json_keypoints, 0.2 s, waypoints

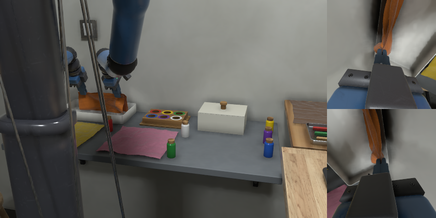R 656 -4 904, 48 -9 -88, 86 -15 48, 3. L 687 173 905, 48 -8 -88, -86 15 -48, 2. Base. Camera -855 -387 1360, 94 11 -33, 11 -99 -1
{"right": {"points": [598.8, 6.3, 1009.1, 646.0, -2.5, 898.5, 665.8, -6.0, 909.6]}, "left": {"points": [629.4, 182.0, 1009.9, 677.0, 174.4, 899.4, 696.3, 171.0, 910.2]}, "base": [0.0, 0.0, 0.000]}

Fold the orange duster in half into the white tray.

{"right": {"points": [589.1, 6.9, 1003.9, 634.7, -0.8, 892.6, 654.1, -4.4, 903.0]}, "left": {"points": [619.4, 184.6, 1004.4, 666.0, 177.0, 893.5, 684.3, 173.8, 903.5]}, "base": [0.1, 0.1, 0.000]}
